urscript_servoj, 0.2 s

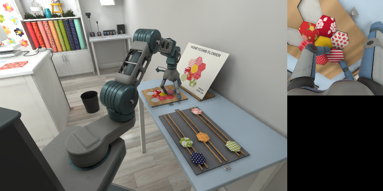R joints 26 -10 43 77 0 60 38, 660 -205 23, 0 0 -100, 59 -81 0, 49, tips 0 -33 158, 122 0 140, 0 34 157, -122 0 140. Torso joints 541. Base. Camera -216 -325 526, 80 29 -52, 31 -95 -4
servoj([0.4566, -0.1715, 0.7423, 1.3485, -0.0002, 1.0505, 0.6563])
rq_move(177)
set_thumb([0.000, -0.033, 0.158])
set_index([0.122, 0.000, 0.140])
set_middle([0.000, 0.034, 0.157])
set_ring([-0.122, 0.000, 0.140])
set_torso([0.541])
set_base([0.000, 0.000, 0.0000])

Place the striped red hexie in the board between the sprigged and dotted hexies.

servoj([0.4569, -0.1716, 0.7426, 1.3487, 0.0006, 1.0498, 0.6554])
rq_move(166)
set_thumb([0.000, -0.037, 0.158])
set_index([0.123, 0.000, 0.140])
set_middle([0.000, 0.038, 0.157])
set_ring([-0.123, 0.000, 0.140])
set_base([0.000, 0.000, -0.0003])
